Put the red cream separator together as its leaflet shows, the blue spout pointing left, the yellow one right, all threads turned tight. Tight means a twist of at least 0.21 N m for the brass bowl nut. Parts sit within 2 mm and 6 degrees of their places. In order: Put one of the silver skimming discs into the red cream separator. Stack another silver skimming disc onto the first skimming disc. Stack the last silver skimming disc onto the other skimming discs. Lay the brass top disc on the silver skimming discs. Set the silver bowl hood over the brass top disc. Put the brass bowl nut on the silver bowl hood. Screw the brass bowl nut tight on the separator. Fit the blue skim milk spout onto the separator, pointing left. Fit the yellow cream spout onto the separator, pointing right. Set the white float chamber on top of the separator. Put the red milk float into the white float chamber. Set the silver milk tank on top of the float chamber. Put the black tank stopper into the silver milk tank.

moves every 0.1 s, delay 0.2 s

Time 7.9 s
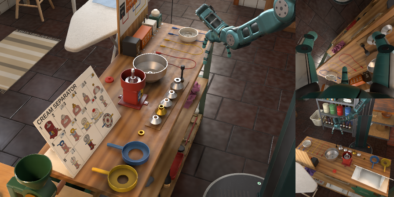C541 R584771652500600500400500509148t500416653i573542653m427542653e597712594

hold
R498501497500498500500t500506500i495497500m505497500
R496504492500495500500t500512500i490494500m510494500
R492507483500490500500i490494500m510494500
R489510475500485500500t500509500i491495500m509495500
R486511471500482500500t500506500i491495500m509495500
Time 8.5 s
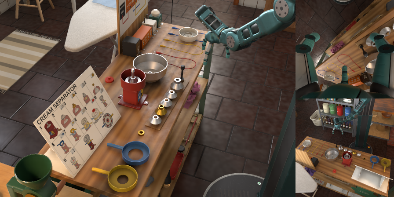C541 R583772650500600500400500504135t500424653i566538653m434538653e597713593

R485511470500481500500t500505500i491495500m509495500
R484511469500481500500t500505500i491495500m509495500
R485512469500481500500t500507500i491495500m509495500
R485513470500481500500t500508500i490495500m510494500
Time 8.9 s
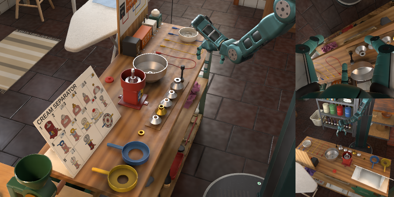C541 R577777638500600500402500478113t500433653i555532653m445532653e597721581

R485513470500481500500t500508500i490494500m510494500
R486514472500482500500t500508500i490494500m510494500
R488515475500484500500t500508500i490494500m510494500
R491514482500487501500t500508500i496497500m504497500
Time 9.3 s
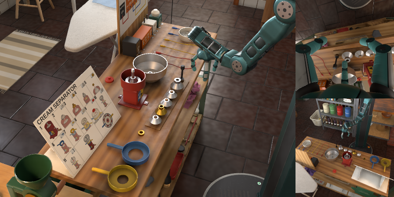C541 R571782625500600500412500452090t500442653i544526653m456525653e600726569

R495510489500491501500t500508500i495497500m505497500
R497507495500495500500t500511500
R499504498t500503500i494497499m506497499
Rt500511497i484491495m516491495
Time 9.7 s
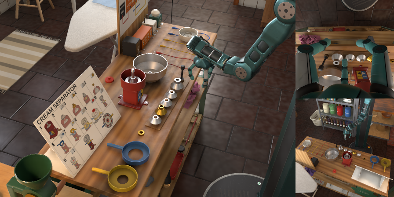C541 R567787618500600500421500438073t500451653i537521653m463521653e602729563

Rt500504500i500500499m500500499
R500500500t500508499i494497499m506497499
Rt500499501i508505502m492505502
hold
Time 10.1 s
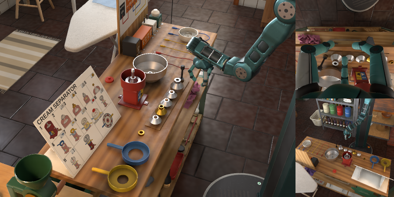C541 R567788618500600500422500437054t500461652i529517651m471516651e602729562

B505500500
B517500499
B532500497
B545500495
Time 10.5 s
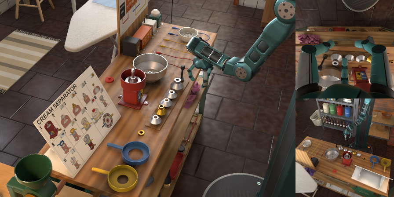C541 R566788618500600500422500438063t500460652i534520652m466520652e601729562

B554500495
B557500495
B554500495
B545500495
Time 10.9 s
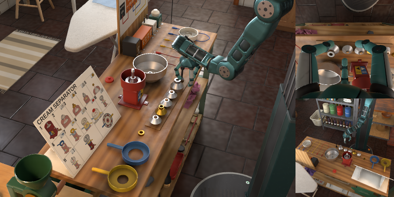C541 R547788621500600500421500438064t500460652i535520652m465520652e585729564

B530500496
B514500498
hold
hold
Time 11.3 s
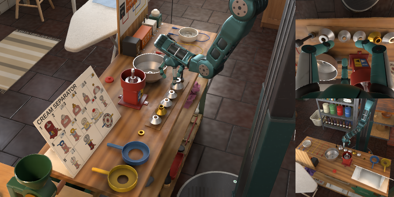C541 R531788624501600500420501439064t500460652i535520652m465520652e566729567

R502499500500499501500
hold
hold
hold
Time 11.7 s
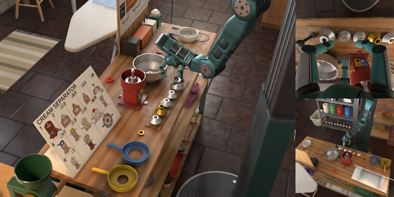C541 R533788623500600500421500439064t500460652i535520652m465520652e566729567

hold
hold
hold
hold
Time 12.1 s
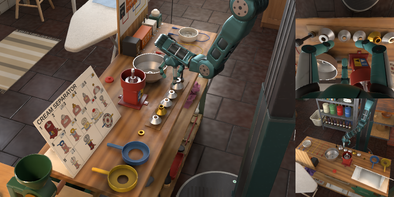C541 R532788624500600500421500439064t500460652i535520652m465520652e566729567

R500510500
R500520501
R501531501500501499500
R501535500
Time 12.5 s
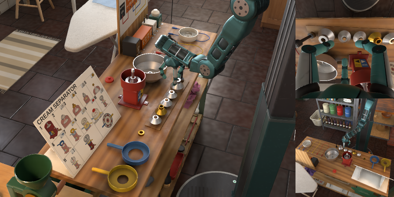C541 R532791623500600500421500439064t500460652i535520652m465520652e566729567

R500529499500501500500
R500518500
R499509501
R500506500
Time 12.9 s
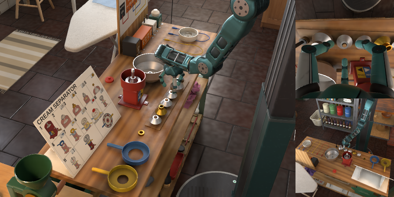C541 R532803624501600500420501440064t500460652i535520652m465520652e564728569

hold
hold
hold
R500511500
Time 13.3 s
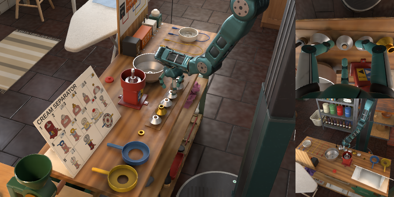C541 R532805624501600500420500440064t500460652i535520652m465520652e563728569

R501521500
R501524500
R500520500
R500514500
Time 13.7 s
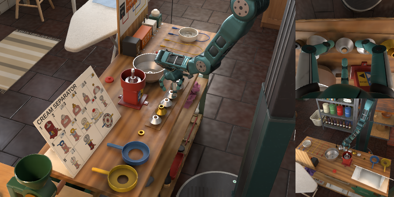C541 R533811624501600500420500440064t500460652i535520652m465520652e562727571

R499508500
R500503500
hold
hold
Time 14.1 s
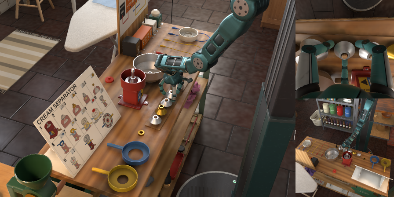C541 R532816624501600500420500440064t500460652i535520652m465520652e559725573

Rt500502500i498499500m502499500
Rt500505500i496498500m504498500
hold
Rt500504500i496498500m504498500
hold
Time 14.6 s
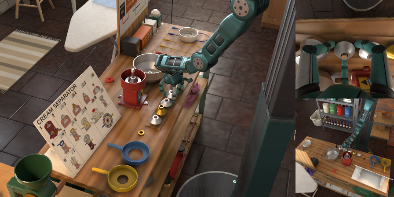C541 R532816624501600500420500440059t500463652i533519652m467519652e559725573

Rt500503499i496498499m505497499
Rt500505499i495497499m506497499
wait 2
R500490500
R499477500
R495462499500498500500
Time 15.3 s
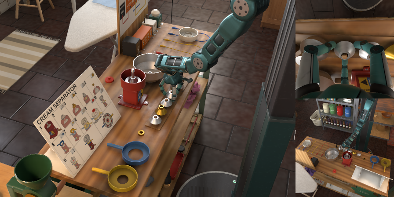C541 R532816624501600500420501440055t500465652i531518652m469518653e559725573

R489452499500495500500
R479450498500494500500
R470453497500493500500
R462456496499493500500
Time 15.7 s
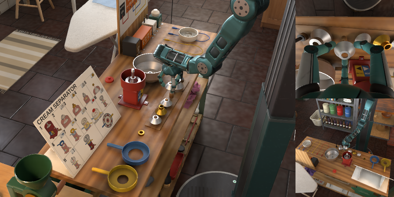C541 R529799624500600501423501437055t500465652i531518652m469518653e563728569

R459459496499493499500
R456461496500493499500
R455464496500492500500
R453467495499492501500
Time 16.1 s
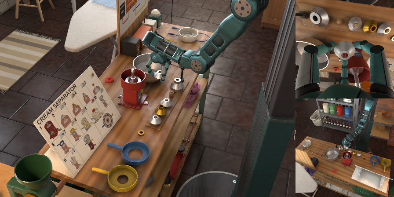C541 R514781622501600501429501429055t500465652i531518652m469518653e556725570

R452469495499493500500
R452476495500494500500
R454485496500494500500
R468497497500495501500
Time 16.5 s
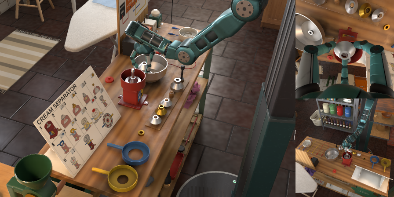C541 R494767620501600500437501422055t500465652i531518652m469518653e542717574

R483506498500497501500
R495509499
R499505500
R500503501
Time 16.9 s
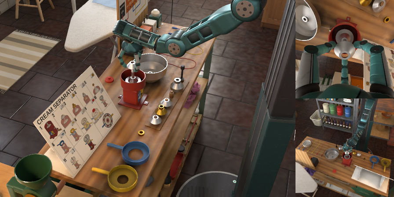C541 R482767619501600500442501418055t500465652i531518652m469518653e531708575

R500502500500499500500
hold
R500500500
hold
